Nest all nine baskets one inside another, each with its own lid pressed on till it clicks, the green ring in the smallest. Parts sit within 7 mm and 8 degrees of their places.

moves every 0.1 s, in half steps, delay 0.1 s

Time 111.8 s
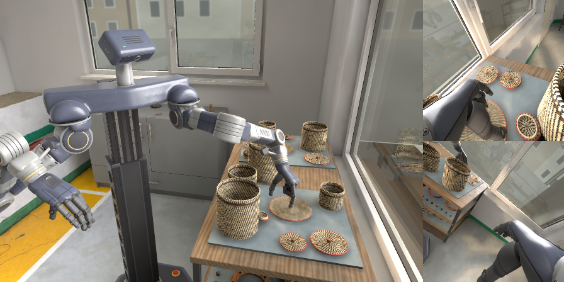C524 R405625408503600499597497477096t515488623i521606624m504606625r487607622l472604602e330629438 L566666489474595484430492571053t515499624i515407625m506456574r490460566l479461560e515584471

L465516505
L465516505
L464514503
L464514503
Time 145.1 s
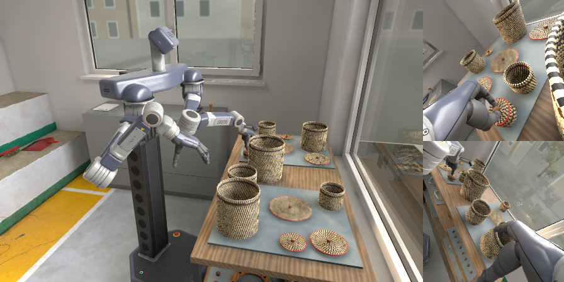C524 R480626491503600501595496529096t515488623i521606624m504606625r487607622l472604602e401629478 L553673627503600502440504420002t515467623i516444625m507455562r490457556l478458551e475610558

hold
L500502502
L500478502
L504448502502506500500
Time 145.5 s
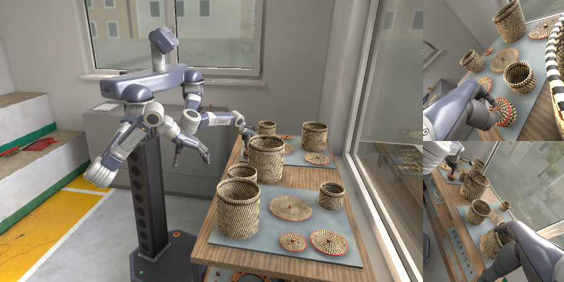C524 R481626491503600501595497530096t515488623i521606624m504606625r487607622l472604602e401629478 L553671627502600502439503420002t515467624i516444625m507455562r490457556l478458551e475609558

L502428500500512500500e500460492
L500434502500520500500e508458494
L504450502500528498500
L512460502500532498500
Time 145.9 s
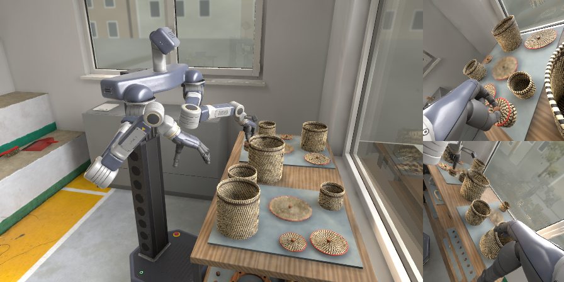C524 R480625491503600501595496529096t515488623i521606624m504606625r487607622l472604602e400629478 L554658626503600502428504430002t515467624i516444625m507455562r490457556l478458551e475601557

L522464501500532500500
L542470497498526500500
L560474494498518500500
L576482492e562490508
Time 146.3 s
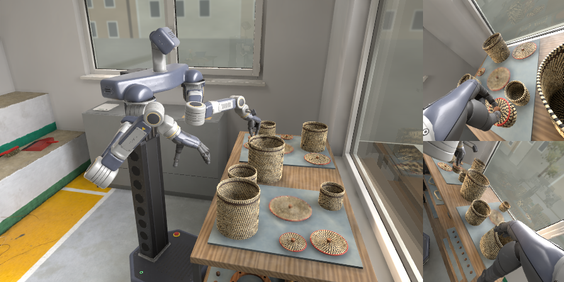C524 R480625491503600501595497530096t515488623i521606624m504606625r487607622l472604602e401629478 L563651625503600501416503445002t515467624i516444625m507455562r490457556l478458551e485599557

L584492490e560492510
L574496492e550496511
L552496495e534502509
L526498497e518500505
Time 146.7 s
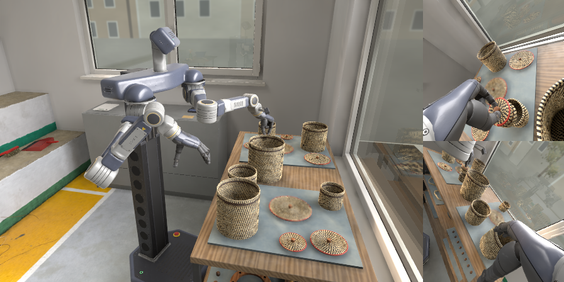C524 R481625491503600501595497529096t515488623i521606624m504606625r487607622l472604602e400629478 L578649623503600501416503446002t515467624i516444625m507455562r490457556l478458551e496597560

L506500502
hold
hold
L498500502500502500500
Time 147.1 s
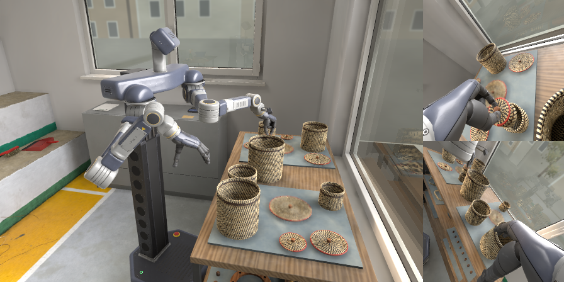C524 R480625491503600501595497529096t515488623i521606624m504606625r487607622l472604602e400629478 L579649623503600501416503446002t515467624i516444625m507455562r490457556l478458551e496597560

hold
hold
hold
L498518504
L498534506
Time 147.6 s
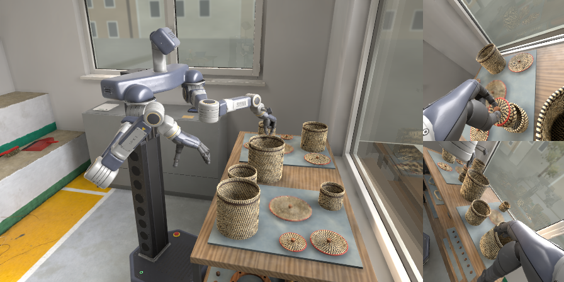C524 R480625491503600501595497530096t515488623i521606624m504606625r487607622l472604602e400629478 L579650623503600501415503447002t515467624i516444625m507455562r490457556l478458551e496598560

L500536506
L500530504
L498526504
L498528502
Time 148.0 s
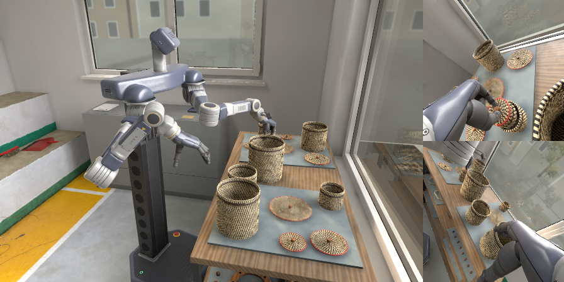C524 R481625491503600501595497530096t515488623i521606624m504606625r487607622l472604602e400629478 L579657623503600501415503447002t515467624i516444625m507455562r490457556l478458551e496602560

L498540502
L498548500e498522504
L496540502
L498528502
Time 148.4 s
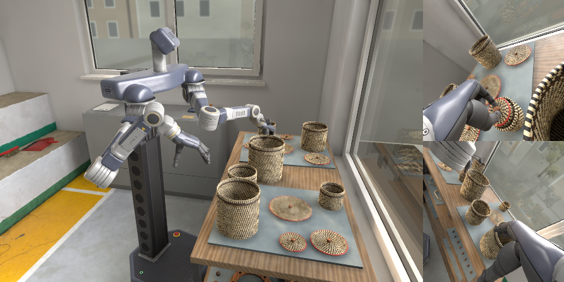C524 R480625491503600501595497530096t515488623i521606624m504606625r487607622l472604602e400629478 L579666623503600501415503447002t515467624i516444625m507455562r490457556l478458551e496607561

L498522502
L498518502
L498514502
L500508502t501489497i502511496
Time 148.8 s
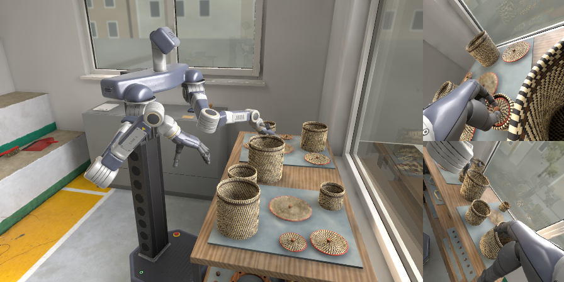C524 R480625491503600501595497529096t515488623i521606624m504606625r487607622l472604602e400629478 L579671623503600501415503447002t515467624i516444625m507455562r490457556l478458551e495610561

Lt501496499i501504499
Lt500501500i500499500
L500500504t500502500i499498500
Lt500503500i499497500
L498498504t500504500i499496500
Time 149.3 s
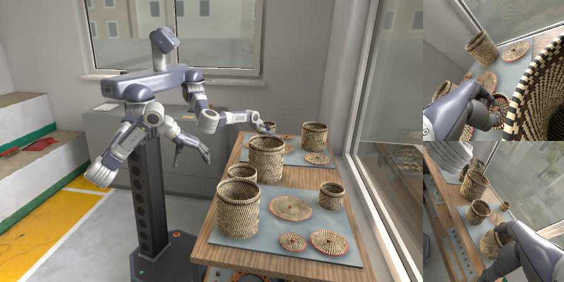C524 R480625491503600501595497530096t515488623i521606624m504606625r487607622l472604602e400629478 L579671623503600501415503447005t515469624i516442626m507455562r490457556l478458551e496610561

L498494502
L498486502i499496500m500500501r500500501l500500501
L498480502t501499500i500496500m500501505r500501504l500502504
L498476504m500501504r500503505l500501503
